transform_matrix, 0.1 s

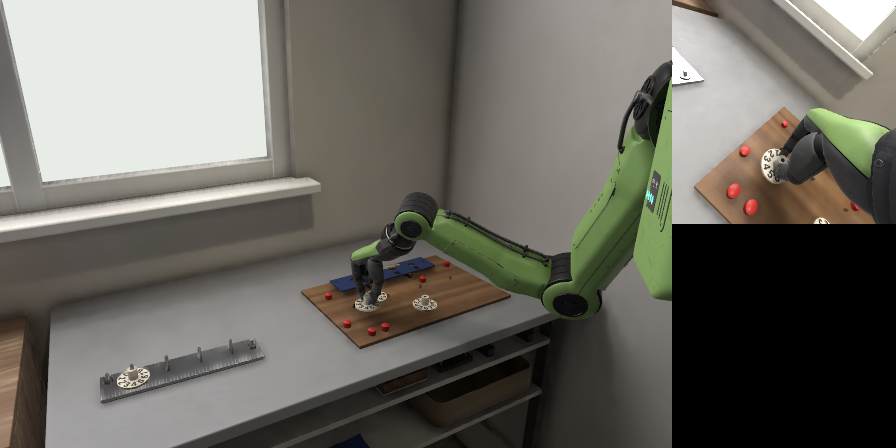R 519 -298 59, 0 0 -100, 87 -49 0, 3, tips 15 34 125, 16 60 126, 6 44 71, -10 40 63. Base. Camera 273 557 538, 32 -88 -34, -94 -34 -1
matrix: 0.488 0.873 0.000 0.519 0.873 -0.488 -0.002 -0.298 -0.001 0.001 -1.000 0.059; gripper: 0.003; thumb: 0.015 0.034 0.125; index: 0.016 0.060 0.126; middle: 0.006 0.044 0.071; ring: -0.010 0.040 0.063
base: 0.000 0.000 0.000

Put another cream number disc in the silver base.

matrix: 0.442 0.897 0.001 0.547 0.897 -0.442 -0.001 -0.286 -0.001 0.001 -1.000 0.075; gripper: 0.000; thumb: 0.016 0.042 0.123; index: 0.016 0.052 0.124; middle: 0.006 0.044 0.069; ring: -0.010 0.040 0.060
